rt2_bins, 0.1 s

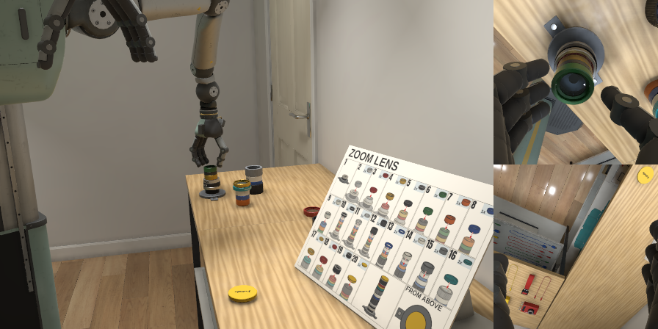R 515 45 1348, 0 0 -100, 0 100 0, 126, tips 0 -75 145, 23 74 147, 0 74 147, -23 74 147. L -129 681 967, -2 -1 -100, 94 34 -2, 48, tips 0 33 145, 23 -32 146, 0 -32 147, -23 -32 147. Base. Camera 1231 -270 1363, -75 61 -24, 64 77 -5

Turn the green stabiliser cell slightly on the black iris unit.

0 128 128 128 128 128 128 0 128 128 128 128 128 128 128 128 128 128 128 128 128 128 128 128 128 153 130 128 128 128 128 128 128 128 128 128 128 128 128 128 128 128
